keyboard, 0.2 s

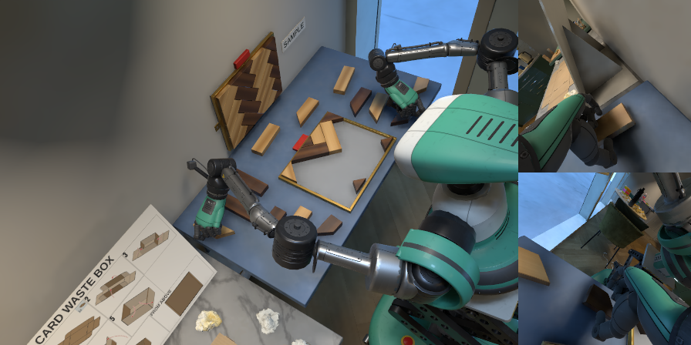R 314 1161 1024, 0 100 1, 79 0 -61, 30, tips 16 16 107, 16 77 108, 6 44 74, -10 40 66, -21 39 59. L -312 1180 652, 0 100 0, 52 0 85, 29, tips 16 -17 107, 16 -78 108, 6 -44 74, -10 -40 66, -21 -39 59. Base. Camera 1990, -12 81 58, 99 14 0

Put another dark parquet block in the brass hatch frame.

L> d1 f2 x8 thumb 0 -3 0 index 1 2 0
